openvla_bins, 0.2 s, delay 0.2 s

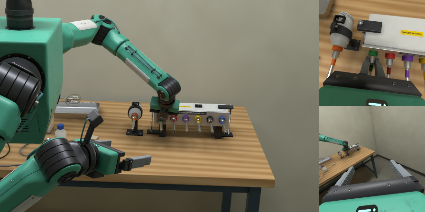R -77 105 1209, 58 -1 81, 79 25 -56, 110. L 9 56 2168, -12 58 81, 99 15 4, 17. Base. Camera 883, 4 -94 -34

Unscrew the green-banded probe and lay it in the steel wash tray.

128 128 128 128 128 128 255 128 128 128 128 137 100 0 128 128 128
